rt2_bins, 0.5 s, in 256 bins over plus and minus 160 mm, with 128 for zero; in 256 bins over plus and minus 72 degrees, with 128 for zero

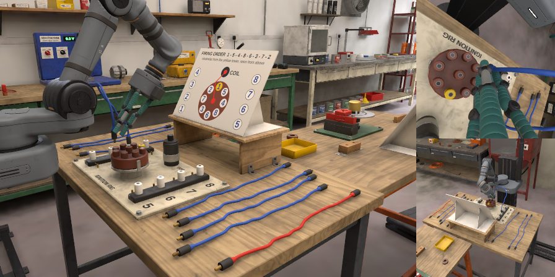R 367 37 163, -58 13 -81, -79 19 59, 20. Base. Camera -46 -970 446, 58 76 -29, 79 -61 -1

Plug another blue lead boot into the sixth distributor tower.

0 128 127 123 128 128 128 255 128 128 128
